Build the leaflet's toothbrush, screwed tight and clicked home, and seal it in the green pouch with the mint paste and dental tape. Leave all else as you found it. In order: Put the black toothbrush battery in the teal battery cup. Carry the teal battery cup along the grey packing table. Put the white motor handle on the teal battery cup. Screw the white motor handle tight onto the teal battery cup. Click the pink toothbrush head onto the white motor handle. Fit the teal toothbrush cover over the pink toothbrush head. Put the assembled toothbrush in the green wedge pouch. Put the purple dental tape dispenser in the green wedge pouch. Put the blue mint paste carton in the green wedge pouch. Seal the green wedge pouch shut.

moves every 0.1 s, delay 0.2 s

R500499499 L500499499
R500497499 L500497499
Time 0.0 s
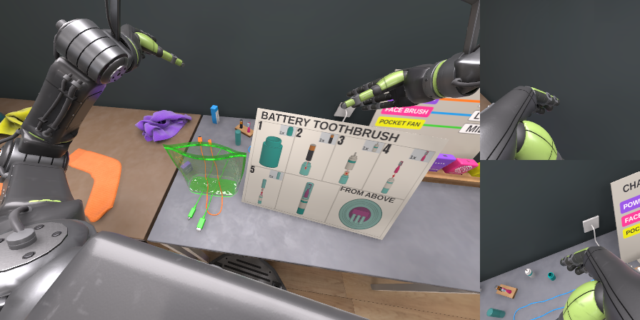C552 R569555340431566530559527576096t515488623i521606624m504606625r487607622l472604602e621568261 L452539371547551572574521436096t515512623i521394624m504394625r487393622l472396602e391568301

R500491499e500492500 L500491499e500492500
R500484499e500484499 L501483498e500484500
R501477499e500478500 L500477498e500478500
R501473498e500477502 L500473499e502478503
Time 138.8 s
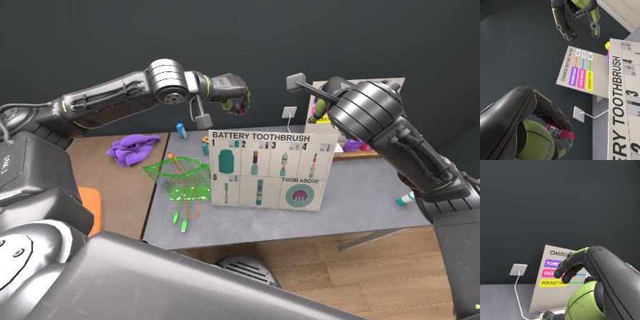C552 R553565343501587549547457577048t515515624i524578625m506578625r490541566l478539560e603572280 L502572355523587542415539466003t515465624i524446626m507447625r490457556l478458551e397555309

hold
Lt501484494m499507496
hold
B500497501
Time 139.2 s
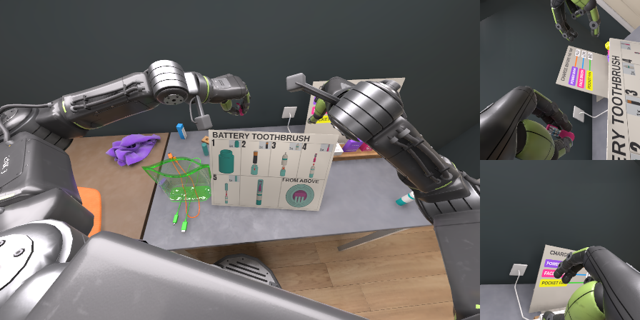C552 R553565343501587549547457577048t515515624i524578625m506578625r490541566l478539560e603572280 L502573355523587542415539466003t515465624i524447625m507447625r490457556l478458551e397555309

Lt501487496i497508497m499506497 B500492503
B500485505
B499478506
B499472508
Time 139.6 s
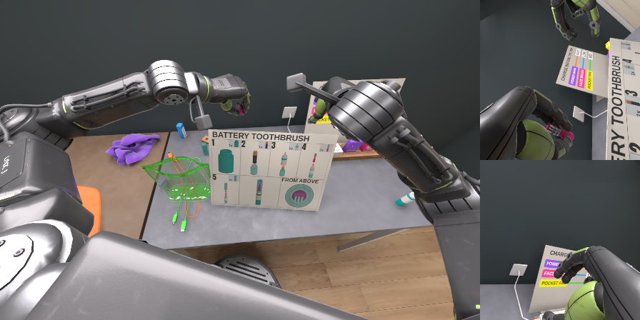C552 R553564343501587549546457577048t515515624i524578625m506578625r490541566l478539560e604572279 L502573355524587542415540466003t515465624i524446625m506447625r490457556l478458551e397555309

B500466510
B500461512
B499456514
B499451515
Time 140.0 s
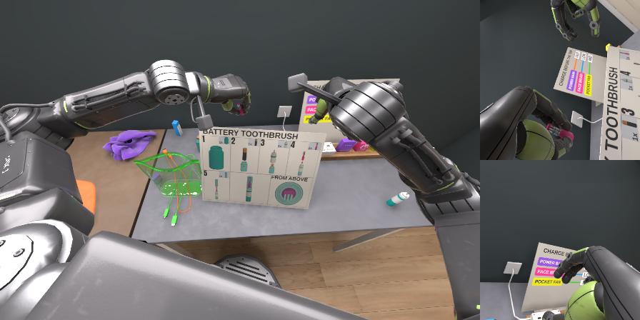C552 R554564343501587549547457577048t515515624i524578625m506578625r490541566l478539560e602573279 L502573354524587542415539466003t515465624i524446626m506447625r490457556l478458551e396555310

B500446516
B500443517
B500439519
B500437519
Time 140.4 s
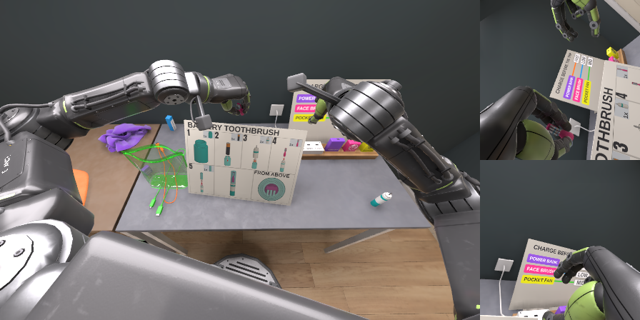C552 R553564343501587549546457577048t515515624i524578625m506578625r490541566l478539560e602572280 L502573355524587542415540466003t515465624i524446626m506447625r490457556l478458551e395555311

B500435520
B499433520
B499432521
B500432521
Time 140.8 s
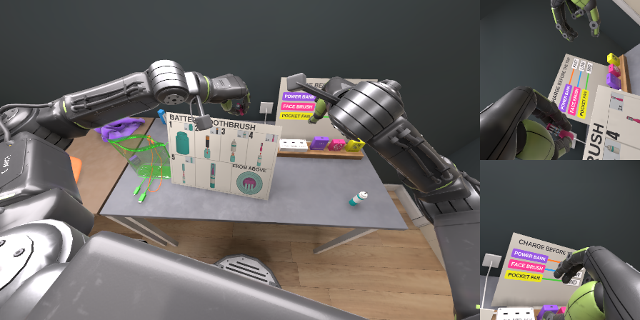C552 R553565343501587549547457577048t515515624i524578625m506578625r490541566l478539560e604572280 L502573355523587542415539466003t515465624i524446626m506447625r490457556l478458551e397555309

B500432521
B500433520
B500435520
B500437519
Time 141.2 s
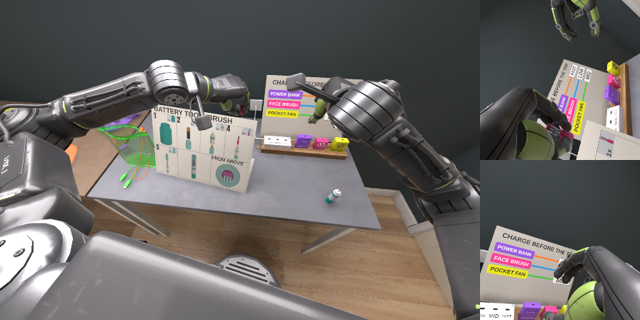C552 R553565343501587549547457577048t515515624i524578625m506578625r490541566l478539560e600572280 L502573355523587542415539466003t515465624i524446626m506447625r490457556l478458551e394555311

B499440518
B499443517
B500447516
Lt500487495i498510496 B500452515
